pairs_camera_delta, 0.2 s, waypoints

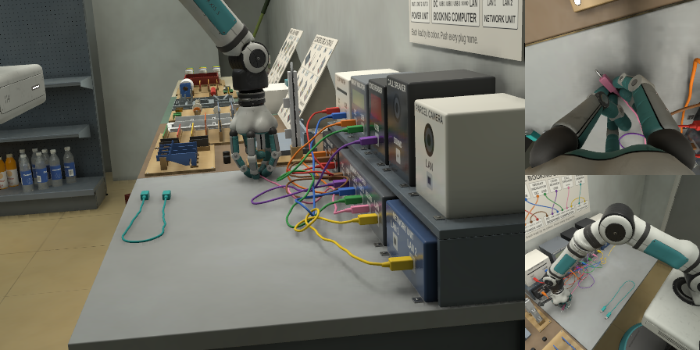R -12 -10 1627, 7 97 23, 46 18 -87, 30, tips 0 28 100, 14 -5 147, 12 16 147, -12 17 147, -14 -5 147. Base. Camera 379, -7 -97 -23

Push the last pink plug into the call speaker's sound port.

position x=+0 y=+0 z=+0 thumb thumb_x=+0 thumb_y=+0 thumb_z=+0 index index_x=-5 index_y=+2 index_z=-1 middle middle_x=+0 middle_y=+0 middle_z=+0 ring ring_x=+0 ring_y=+1 ring_z=+0 little little_x=+5 little_y=+2 little_z=-1 | base forward=+0 left=+0 turn_left=+0.0
